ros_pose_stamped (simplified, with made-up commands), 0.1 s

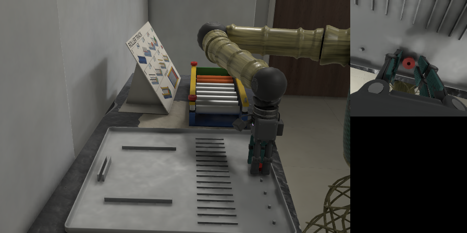R 475 87 787, 1 -1 -100, -5 -100 0, 42. Base. Camera 720 989 1335, -1 -91 -41, -100 1 1
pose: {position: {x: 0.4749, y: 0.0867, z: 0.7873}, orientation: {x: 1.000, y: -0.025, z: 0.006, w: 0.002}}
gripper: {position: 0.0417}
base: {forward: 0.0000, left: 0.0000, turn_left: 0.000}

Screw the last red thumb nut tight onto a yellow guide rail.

pose: {position: {x: 0.4751, y: 0.0865, z: 0.7873}, orientation: {x: 1.000, y: -0.025, z: 0.006, w: 0.002}}
gripper: {position: 0.0039}
